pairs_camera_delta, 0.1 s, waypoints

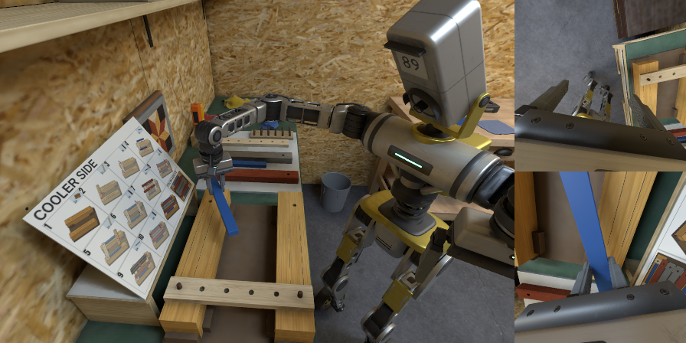R -134 59 850, 1 80 60, -93 22 -28, 29. L 293 166 353, 2 80 60, -86 -30 42, 110. Base. Camera 737, -1 -80 -60

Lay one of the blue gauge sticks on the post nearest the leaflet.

R: position x=-15 y=+21 z=-23 rotation rx=+0.0 ry=+7.1 rz=+5.5 grip=-14 | base forward=+0 left=+0 turn_left=+0.0
